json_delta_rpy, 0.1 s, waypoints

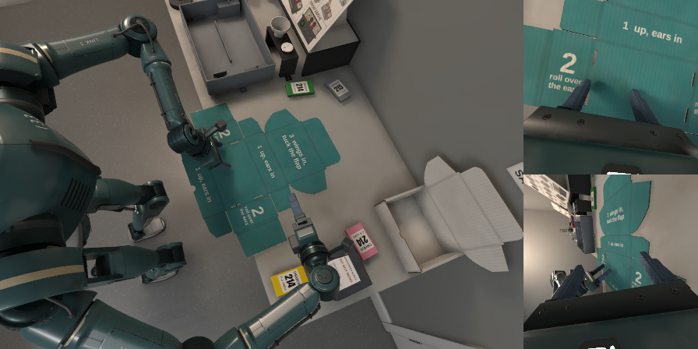R 578 -214 927, 15 88 -45, 20 -48 -86, 99. L 451 50 826, 46 3 -89, 2 -100 -2, 70. Base. Camera 378 -329 1682, 18 30 -94, 93 -36 7

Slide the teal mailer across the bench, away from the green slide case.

{"right": {"position": {"x": 6.4, "y": 5.5, "z": -9.5}, "rotation": {"roll": 3.4, "pitch": 5.0, "yaw": -2.4}}, "left": {"position": {"x": -33.6, "y": -17.8, "z": 6.4}, "rotation": {"roll": 1.0, "pitch": -13.5, "yaw": 0.4}}, "base": {"forward": 0.3, "left": 0.5, "turn_left": 0.0}}
